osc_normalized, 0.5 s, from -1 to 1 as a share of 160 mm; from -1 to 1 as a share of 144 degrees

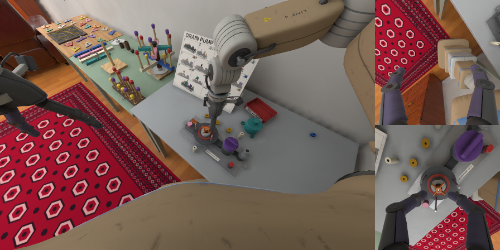R 340 -169 134, 1 0 -100, -97 24 -1, 40, tips 0 -28 146, 0 28 146. L 269 240 310, 0 0 -100, 0 -100 0, 126, tips 0 75 146, 0 -74 147. Base. Camera 68 -39 567, 53 -6 -84, -15 -99 -2

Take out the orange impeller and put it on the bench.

[-0.002, 0.054, -0.167, 0.000, 0.000, 0.006, 0.36, 0.000, 0.000, 0.000, 0.000, 0.000, 0.000, 0.001, -0.007, 0.002, 0.000, 0.000, 0.000, -1.00, 0.000, 0.000, 0.000, 0.000, 0.000, 0.000, 0.000, 0.000, 0.000]
